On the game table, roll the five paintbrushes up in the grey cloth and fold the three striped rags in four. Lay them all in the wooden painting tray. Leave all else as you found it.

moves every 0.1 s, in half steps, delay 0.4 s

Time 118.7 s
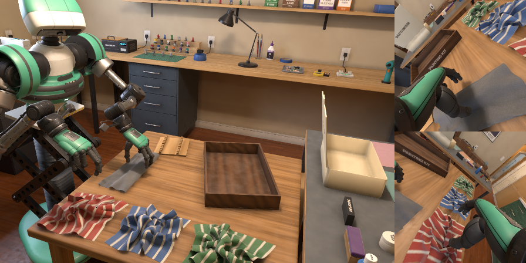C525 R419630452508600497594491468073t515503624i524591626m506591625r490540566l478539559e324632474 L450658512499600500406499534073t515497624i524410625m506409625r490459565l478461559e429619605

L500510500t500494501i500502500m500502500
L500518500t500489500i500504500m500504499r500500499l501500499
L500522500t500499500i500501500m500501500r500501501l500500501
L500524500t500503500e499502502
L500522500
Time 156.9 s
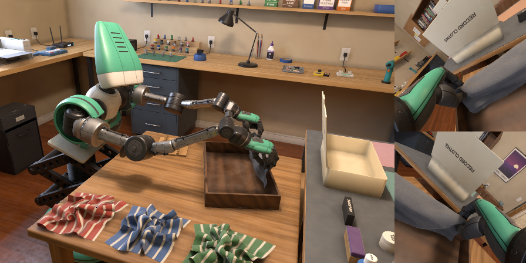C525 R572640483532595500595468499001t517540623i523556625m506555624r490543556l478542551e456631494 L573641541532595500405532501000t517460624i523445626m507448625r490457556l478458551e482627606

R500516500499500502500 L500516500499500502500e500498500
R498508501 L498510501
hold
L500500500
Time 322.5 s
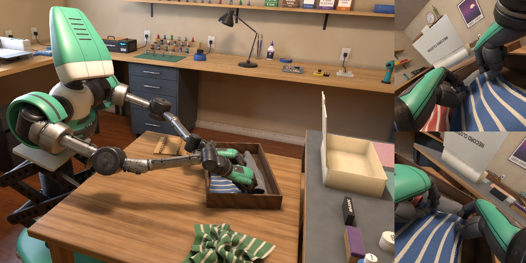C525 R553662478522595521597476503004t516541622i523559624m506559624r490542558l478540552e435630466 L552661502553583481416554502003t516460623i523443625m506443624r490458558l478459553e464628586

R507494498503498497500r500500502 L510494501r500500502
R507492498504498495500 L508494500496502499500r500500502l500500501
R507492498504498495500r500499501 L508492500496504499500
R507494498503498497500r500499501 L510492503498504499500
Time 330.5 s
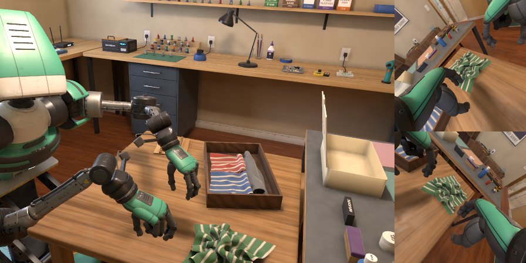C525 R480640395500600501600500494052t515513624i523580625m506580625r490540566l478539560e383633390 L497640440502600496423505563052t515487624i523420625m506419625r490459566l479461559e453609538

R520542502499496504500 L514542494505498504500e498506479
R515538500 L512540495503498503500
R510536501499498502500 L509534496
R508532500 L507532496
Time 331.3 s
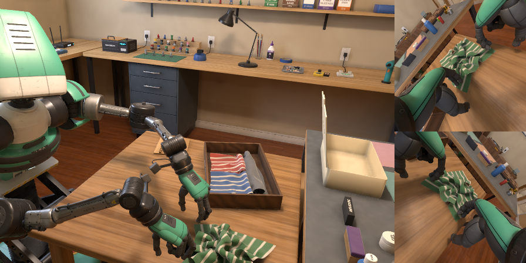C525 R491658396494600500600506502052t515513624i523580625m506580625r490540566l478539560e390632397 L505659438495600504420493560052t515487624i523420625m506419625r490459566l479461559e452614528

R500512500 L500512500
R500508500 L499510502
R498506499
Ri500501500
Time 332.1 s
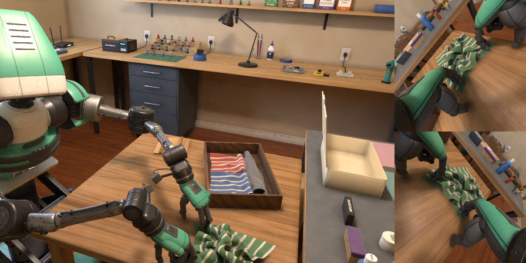C525 R492665396494600500600506502052t515513624i523580625m506580625r490540566l478539560e390635399 L506666437495600504420494560052t515487624i523420625m506419625r490459566l479461559e452618527

R486504506 L491504516501506502500i501500501
R479504508499498502500m501500501 L487504523501510502500m500500501
R474504509 L485506529502512501500
R471506508501496502500i500499500 L484506533502512501500
R471506508 L484506533501512502500i499502500
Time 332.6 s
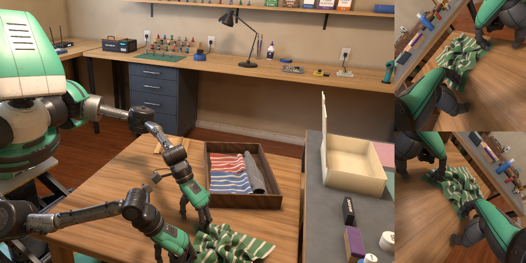C525 R492665396494600500600506502053t515513624i523580625m506580625r490540566l478539560e389635398 L506666437495600504421494560052t515487624i523420625m506419625r490459566l479461559e452618528

R471506508 L484506533501512502500i499503500
R470506510499498504500m499499500 L483506530501512502500e500496537
R469506512i500499500 L483506530501512502500
R468506511501498502500 L482506532503510503500i500502499
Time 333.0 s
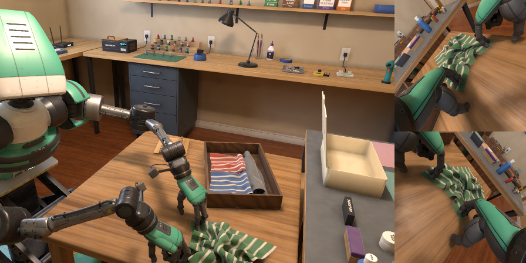C525 R487665398494600499600506504053t515513624i524581625m507581625r490540566l478539560e385639396 L503666443496600504426494567053t515487624i525418626m507419626r490459566l479461559e452619535

R468506509501496502500 L482506532503510503500i500502499m499501499
R468506509i499499500 L483506530501512502500
R468506511 L483506530501512502500
R468506511501498502500i500498500 L483506530502510501500
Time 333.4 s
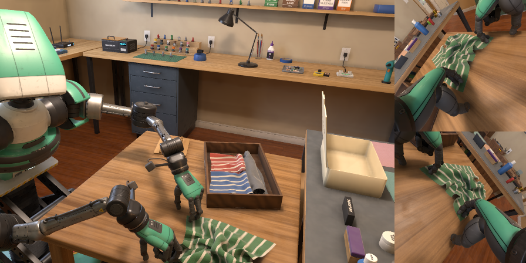C525 R481665400494600499600506505053t515513624i524581625m506581625r490540566l478539560e381643394 L500666449496600504432495573053t515487624i524419626m507419626r490459566l479461559e452618543

R468506511e475508486 L481506530502510501500
R466506511m501499501 L481506530501510502500m500500501
R466504511 L481506530501510502500m501499501
R468506511501498504500 L479506529501508502500i500500501
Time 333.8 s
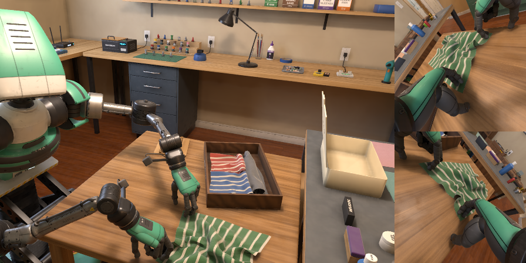C525 R475665402494600499600506506053t515513624i523581625m506580625r490540566l478539560e376646392 L496666455496600504438494578052t515487624i524420625m506420625r490459566l479461559e451619550

R468506511 L479506529503508503500
R468506511i500501500 L479506529503508503500
R465506513m500501500 L477506529502508501500
R467506513 L476508526502508501500i499502500
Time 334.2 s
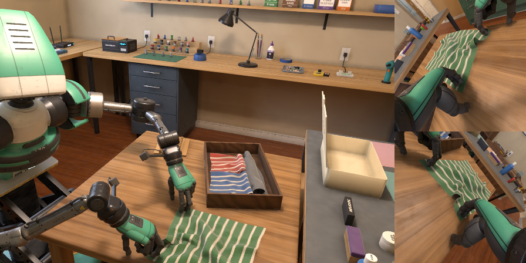C525 R468665404495600499600505507052t515513624i524579625m507580625r490540566l478539560e371648389 L493666461497600504443495582052t515487624i524420625m506420625r490459566l479461559e449619557

R467506513501498502500 L476506526503506503500
R468506511 L476506524503506503500m500501500
R468506511 L476506524
R467506513 L474508524501506502500
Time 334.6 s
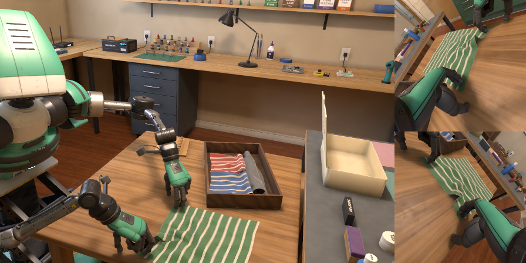C525 R462665407494600499599506508052t515513624i524580625m507580625r490540566l478539560e366650387 L488666466497600505448495585053t515487624i524419626m507419625r490459566l479461559e447619564

R467506513 L474508524i500502499
R467506513m499500501 L474506524504504501500i501502499
R467506513 L474506524504504501500
R468506511m500499501 L474506524501506502500
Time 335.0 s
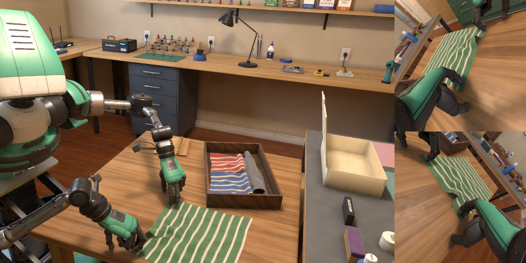C525 R455665409495600499599506509053t515513624i524581625m507581625r490540566l478539560e361652386 L484666471497600505451494587053t515487624i523419626m507419625r490459566l479461559e445618569

R472506511i500499501 L477506520
R476506510 L481506515501504502500
L489506509i500501501
Ri500499500 Lm500500501
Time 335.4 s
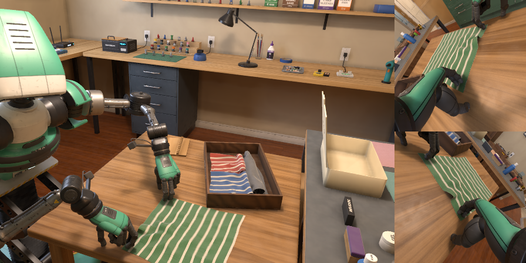C525 R449665412495600499599505509053t515513624i524581625m506581625r490540566l478539560e356653385 L479666475498600505454494588052t515487624i524420625m506420625r490459566l479461559e442618574

hold
hold
R498508499i500499499 L499508502i500501500e503492497
L499510502i499500500m500499501e501488496
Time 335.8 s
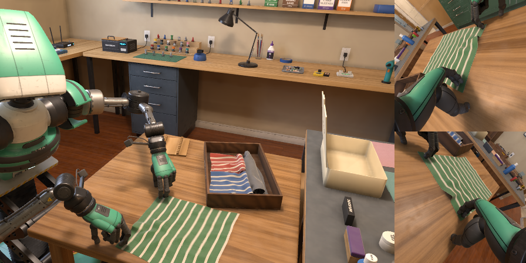C525 R445665414495600499599505509053t515513624i524581626m506580626r490540566l478539560e353654384 L475666478498600505456495590052t515487624i524420625m506420625r490459566l479461559e440617578

R498510499e491486504 Li500499500e499488496
Re486478506 Le495484494
Re483474510 Le495478494
R498510501i500501500e482470511 L499512502e494474492
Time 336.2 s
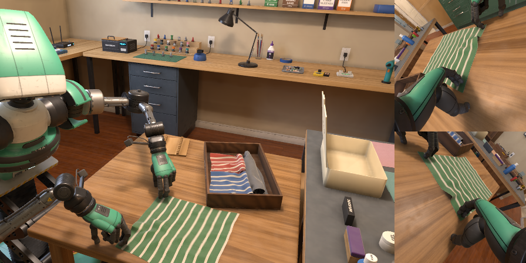C525 R445665414495600499599505509052t515513624i524580625m506580625r490540566l478539560e353654384 L475666478498600505456495590051t515487624i524421626m506420625r490459566l479461559e440617578

Re480464513 Le492472491
Re479460515 Le491468489
Re478458517 Le491466489
Re480458517 Lm499498500e491466487
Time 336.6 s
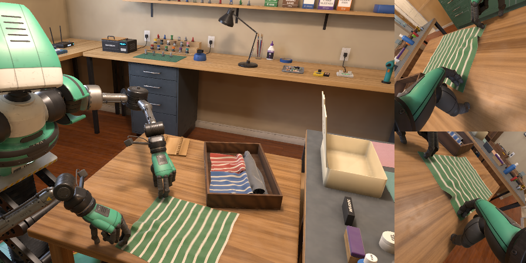C525 R445665414494600499599506509052t515513624i524580625m506580625r490540566l478539560e351650385 L475666478498600505456495590052t515487624i524420626m506420626r490459566l479461559e439613578

Re482458518 Le491468487
Rm501500500e485458516 L499510502e492468485
Re487460517 Li500499500e492470485
Re489464516 Le492472485
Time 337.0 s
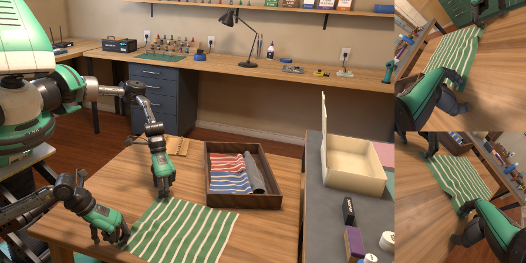C525 R445665414494600499599506509052t515513624i524580625m506580626r490540566l478539560e347642388 L475666478498600505456494590052t515487624i524420626m506420625r490459566l479461559e437606576

R498508501m500501500e492468514 L500508500e493476488
R498508501499500502500e492472512 Li500499500m500499501e493480488
Re495478511 Le495484490
R500506500 L499506502m501498501
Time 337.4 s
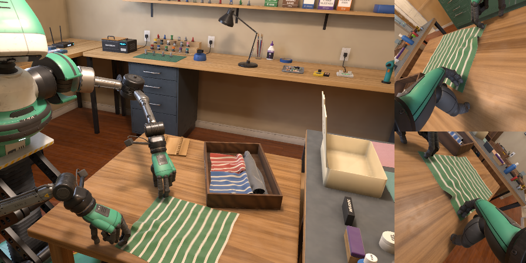C525 R445665413494600499599506509052t515513624i524580625m507580625r490540566l478539560e344633391 L475666479497600505457494590052t515487624i524420625m506420625r490459566l479461559e435598574

Re499492504 Le497494495
Ri500499501
Ri500500501
Rm499501501
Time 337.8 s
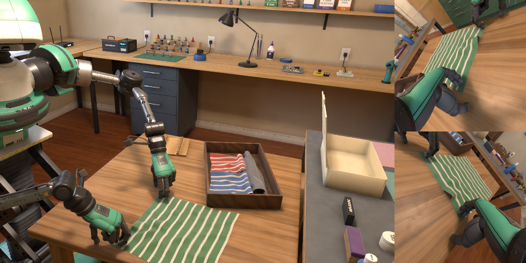C525 R445665414494600499599506509053t515513624i524581625m507580625r490540566l478539560e342626394 L475666478497600505457494590052t515487624i524420625m506420625r490459566l479461559e433593572

R498506499
hold
Rm500501501 B498500500
B489500500
B475500499
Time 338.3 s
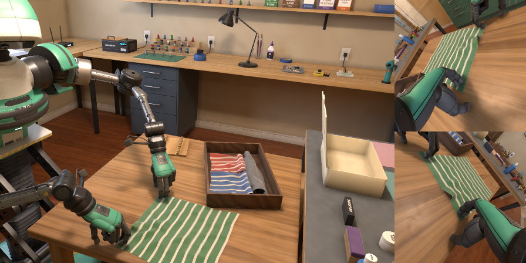C525 R445665414494600499599506509052t515513624i523580626m507580625r490540566l478539560e342625394 L475666479498600505456494590053t515487624i524419625m506419625r490459566l479461559e433592571

Ri501500500 B459500499
B450500500
Ri501499499 Lm500500501 B449500500
Ri500498499 Li501501500m500501501 B456500500
Ri500499500m501499500 Li500501500 B470500500
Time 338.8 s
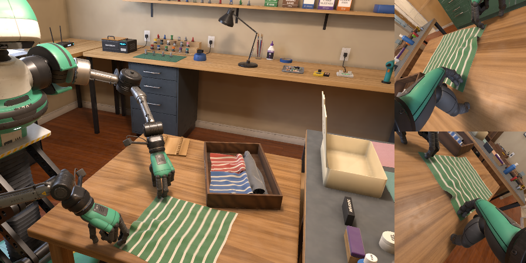C525 R442665415494600499599506509054t515513624i523581626m506581625r490540566l478539560e338625396 L472666480497600505456495590054t515487624i523418625m506418625r490459566l479461559e429592573

Lm500502500 B487500500
hold
hold
Ri499501500
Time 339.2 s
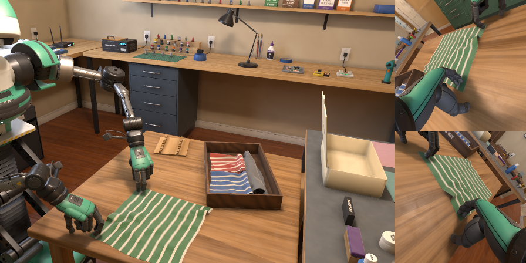C525 R421665424494600499599506509053t515513624i524580625m506581626r490540566l478539560e319625405 L452666489498600505457495590054t515487624i524419625m506418626r490459566l479461559e411593582

Ri499503500
Rm500503500
Ri500502500 Li500499500
Rm499502500 Lm500499500
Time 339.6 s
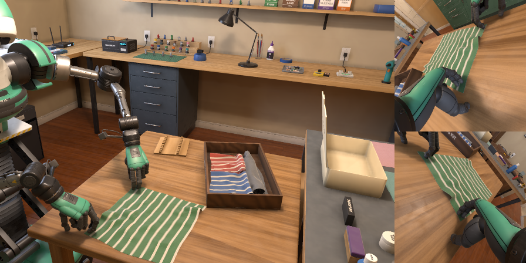C525 R419665425494600499599506509051t515513624i524578625m507579625r490540566l478539560e316625406 L449666490497600505457494590051t515487624i524421625m506421625r490459566l479461559e408592583

Ri500502500m499502501
Lm500498500
Lm500498501
R502500499500500500500 L501500498500500500500
R500500500 L500500500
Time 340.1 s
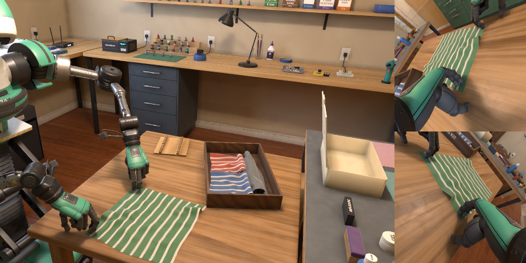C525 R419665425494600499599506509053t515513624i523580625m506580625r490540566l478539560e316625406 L449666490497600505457494590052t515487624i524420625m506420625r490459566l479461559e408592583

R493502502 L494502505
R484502506i500499500 L489502509
R479502508 L483502514
R476502510499502502500m501500500 L483502516
R476502510 L481502515
R476502510m501499500 L481502515
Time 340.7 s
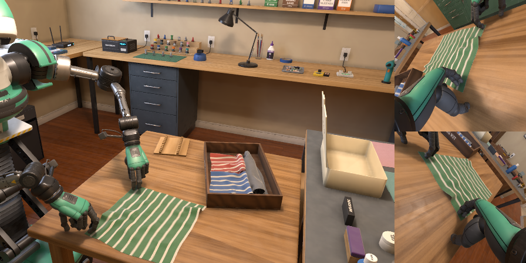C525 R418665426494600499599506509054t515513624i523582625m506582625r490540566l478539560e315625406 L449666491498600505457495590053t515487624i524419625m506419625r490459566l479461559e408592584

R476502510502502501500 L481502515502502501500
R476502510m500498500 L483504516m500501500
R476502510 L482504513
R476502510499502502500 L482504513m501502500
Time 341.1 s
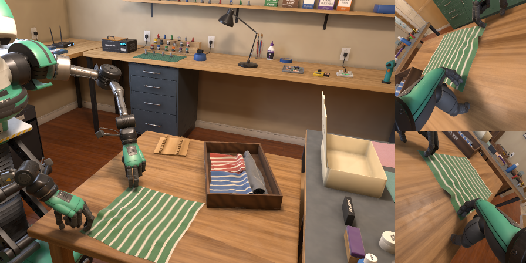C525 R413665427494600499600506508054t515513624i523581625m506582625r490540566l478539560e311626405 L445666493498600505457495590053t515487624i524419625m506418626r490459566l479461559e406592587

R476502510m500499501 L482502513499502502500
R478502510 L482502513
R481502509 L486502513m500501500
R486502506 L489502509
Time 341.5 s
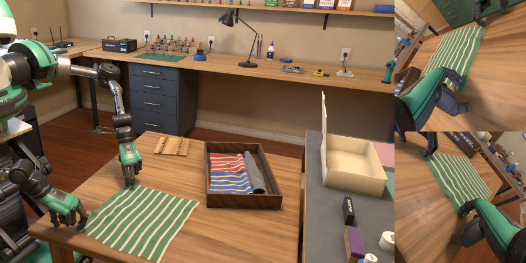C525 R409665429495600500600505507053t515513624i523581625m507581625r490540566l478539560e307626405 L442666496498600505457495590053t515487624i524419625m506419625r490459566l479461559e404591590

L494502505502500501500m499501500
L498502501
R500504500502502501500 Li500501500
hold
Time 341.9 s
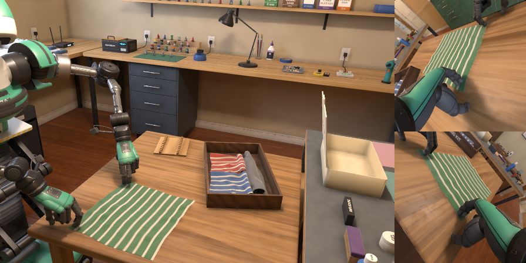C525 R404665431494600499600506506053t515513624i523581625m506580626r490540566l478539560e304626404 L438666499498600504458495591053t515487624i524419625m507420625r490459566l479461559e402591594

hold
R501494498499500502500m499500500 L500494500
R503484497 L502482499
R512470495500502500500m500500499 L510470493500494500500
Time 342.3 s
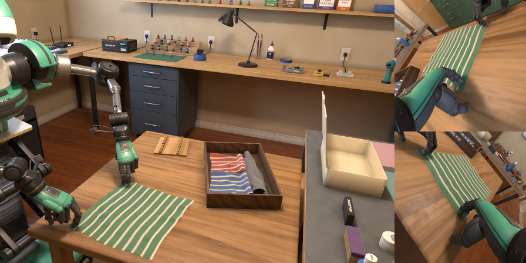C525 R404665432495600500600505505053t515513624i523581625m507580626r490540566l478539560e303626404 L438666499498600505458495591052t515487624i523420625m506420625r490459566l479461559e402591594

R523464494500506500500 L518466487498488499500m500499500
R536472492499512498500 L527472479498480499500
R545482488499518498500 L536482471499474498500
R550490485501520496500 L539488468499470498500
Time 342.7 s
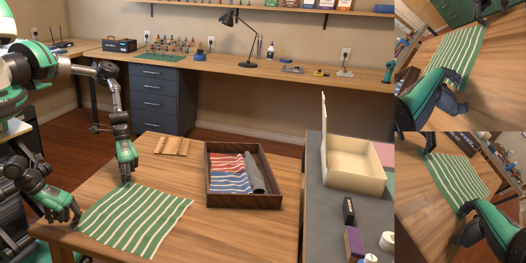C525 R404663431494600499600506505053t515513624i523581625m506580626r490540566l478539560e303626404 L438664499497600505458494590052t515487624i524420625m506420625r490459566l479461559e402590594

R554490485499520496500 L539490468497468497500e518504466
R554490485499520496500 L537490467497468497500
R554490487499520496500 L537490467497470497500
R552490486499520496500 L537492467497470497500
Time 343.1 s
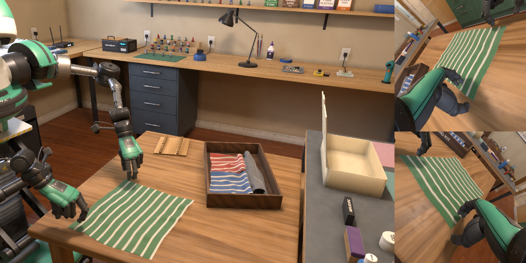C525 R412658429495600500600505495053t515513624i523581625m506580625r490540566l478539560e310626405 L444659494498600503444496583052t515487624i524420625m506420625r490459566l479461559e404590591

R552490486499520496500 L538492469499468498500
R553494484499520496500 L541494468499470498500
R553500484499518496500 L541500468499472498500
R547510482499514498500 L539510472499478498500
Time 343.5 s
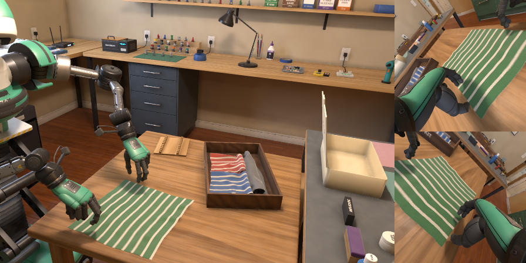C525 R424656426498600501598502481053t515513624i523581625m506580625r490540566l478539560e319627409 L452657487499600501427498568052t515487624i524420625m506419625r490459566l479461559e408592584

R540516483499512498500 L538516478499484498500
R534518485499508498500 L534518483499488498500
R527518487498506499500 L527516487499492498500
R522514490498504499500 L522512490501494498500
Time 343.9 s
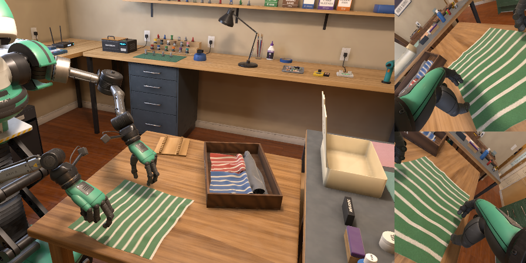C525 R435656423500600501595500468053t515513624i523581625m506580625r490540566l478539560e329626414 L461656480500600499414500551052t515487624i524420625m506419625r490459566l479461559e411594574

R514510494500504500500 L515510492500496500500
R507504496
hold
R499498502499500498500 L500498500
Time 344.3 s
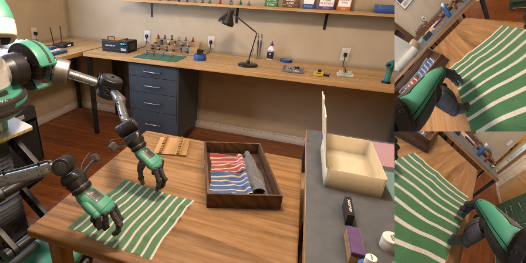C525 R442660420501600500593499462053t515513624i523581625m506580625r490540566l478539560e334624417 L468660477501600499410501544052t515487624i524420625m506419625r490459566l479461559e412597566

hold
L500500500
hold
hold
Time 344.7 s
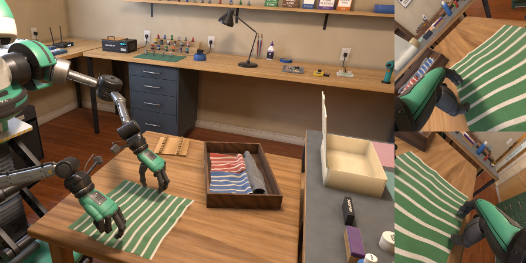C525 R443661419501600500592499461053t515513624i523581625m506580625r490540566l478539560e336623418 L469661476500600499410501543052t515487624i524420625m506419625r490459566l479461559e412598564

R501508498501498502500 L501506502500498500500
R503516497 L503514503
R506518495 L504520501502498501500e500500492
R503518497500498500500 L504520501
R501516498 L504514501
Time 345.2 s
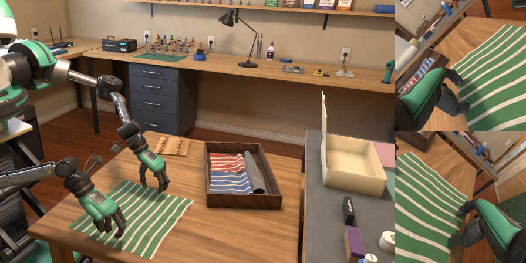C525 R443661419502600499592498461053t515513624i523581625m506580625r490540566l478539560e336624418 L469661476500600499410501543052t515487624i524420625m506419625r490459566l479461559e412598564

R500514500 L500512500
R500508500 L500510500
R498506499 L500508500
R498506499
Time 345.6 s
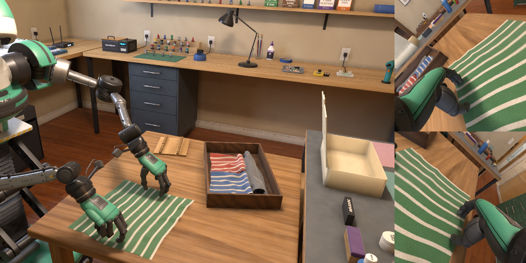C525 R444665418500600500593500463053t515513624i523581625m506580625r490540566l478539560e337623419 L470665477500600500409500542052t515487624i524420625m506419625r490459566l479461559e412598563

Rm500500501
R500506500499500502500
hold
hold
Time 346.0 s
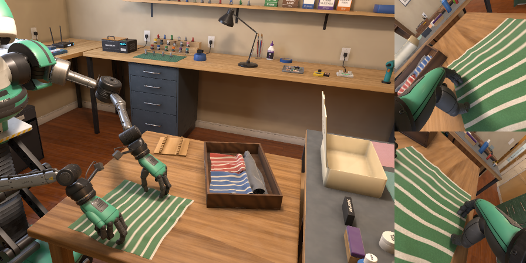C525 R444666418501600500593500463052t515513624i523581625m506580625r490540566l478539560e336624419 L471666477501600499409501542052t515487624i524420625m506420625r490459566l479461559e412599562

Rt500503500i500497500m500498500 Lt500497500i500503500m500502500
Rt500509500i500492500m500492500 Lt500491500i500508500m500508500
Rt500512500i500488500m500488500 Lt500488500i500512500m500512500
Rt500512500i500488500m500488500 Lt500489500i500512500m500511500
Rt500511500i500495500m500495500 Lt500490500i500505500m500504500
Rt500503500i500496500m500496500 Lt500497500i500504500m500504500
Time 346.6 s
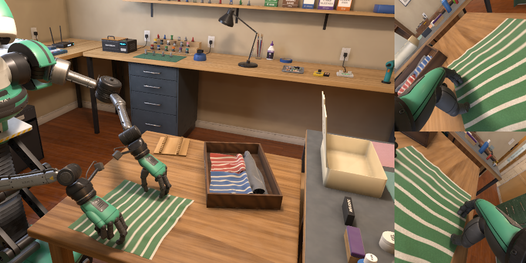C525 R444666418500600500593500463052t515513624i523580625m506580625r490540566l478539560e337624419 L470666477501600499409501542052t515487624i524420625m506420625r490459566l479461559e412599562

Rt501504500 Lt500497500m500504500
Rt501502500i500499500m500499500 Lt500499500i500501500m501500500
Rt501507498i500497499m500498499r500500499l501500499 Lt501494499i500503499m500501499r500500499l500500499
Rt501510498i500496499m500496499r500500497l501500497 Lt501490498i499505499m500503499r500500497l500500497
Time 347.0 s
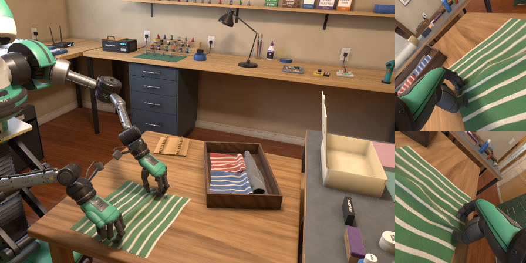C525 R444666419500600500593500463029t514524624i523567625m506567625r490540566l478539560e337624419 L470666477500600499409501542028t515476624i524433625m506432625r490459566l479461559e412599562

Lt501491498l501500497
Rr500500497l501500497 Lr500500497
Rt500504500i500498500m500498500r500500497l501500497 L499504502t500497500i500503500m500502500r500500497l501499498
Ri500498500 Ll500500498
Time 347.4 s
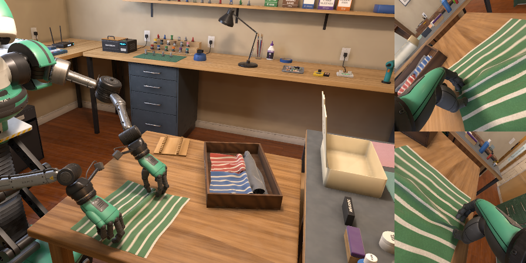C525 R444666419500600500593500463026t514525625i523566625m506566625r490540566l478539560e337624419 L470666476500600499409501542025t515474624i524434625m507433625r490459566l479461559e412599562

Rt500501500r500500497l500500498 Lr500500497l500500498
Rm500499500r500501498l500501498 Lt499500500r500500497l500500498
Rt500499500l500501499 Lr500499498l500499499
Rt500498501r500502500l500501501 Lt499502501m500500501r500499500l500499500
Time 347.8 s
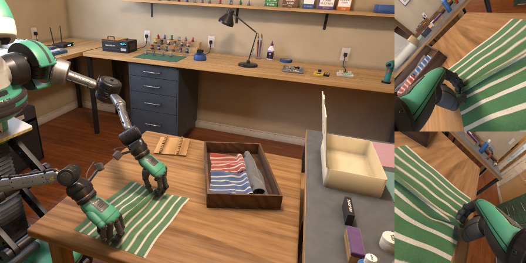C525 R444666418500600500593500463014t516534623i523562624m506562624r490540562l479539556e337624419 L471667476500600499409501542013t516466623i523438625m506437624r490460563l479461556e412599562

Rt500497501i500500501m500500501r500501502l500500502 Li500501500r500499502l500500502
Rm500501501r500500503l500499502 Lt499502501
Rm500500501l500499502 Lr500500503l500501503
Rr500500502l500499502
